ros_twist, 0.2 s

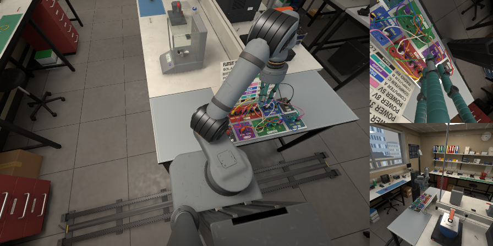R 372 -323 1095, -27 -12 -96, -93 -22 29, 30. Base. Camera 3 157 1709, 46 -8 -89, -17 -98 0

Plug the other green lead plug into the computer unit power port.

twist: {linear: {x: 0.038, y: 0.160, z: 0.006}, angular: {x: 0.21, y: -0.78, z: -0.62}}
gripper: {position: 0.030}
cmd_vel: {linear: {x: 0.000, y: 0.000}, angular: {z: 0.00}}
